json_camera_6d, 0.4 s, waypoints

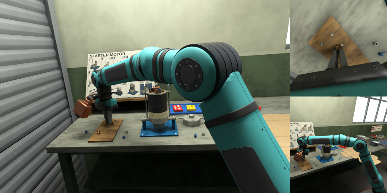R -185 127 879, 8 96 28, 82 10 -56, 8. Camera 385, -8 -96 -28
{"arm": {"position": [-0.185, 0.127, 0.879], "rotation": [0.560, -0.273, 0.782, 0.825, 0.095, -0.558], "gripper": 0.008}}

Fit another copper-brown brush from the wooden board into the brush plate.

{"arm": {"position": [-0.170, 0.055, 0.852], "rotation": [0.842, -0.213, 0.496, 0.534, 0.192, -0.824], "gripper": 0.000}}
